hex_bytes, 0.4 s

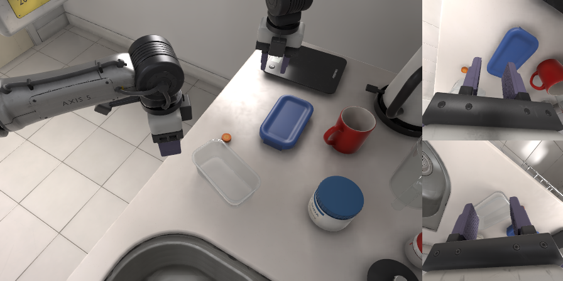R -85 492 364, 0 100 0, -21 0 98, 52. L 149 505 591, -1 100 0, 97 1 -25, 36. Base. Camera 657, 0 81 58, 100 0 0

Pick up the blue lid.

6EB8978A380280665E71F74C91695A7F2805B0B9E0800800800
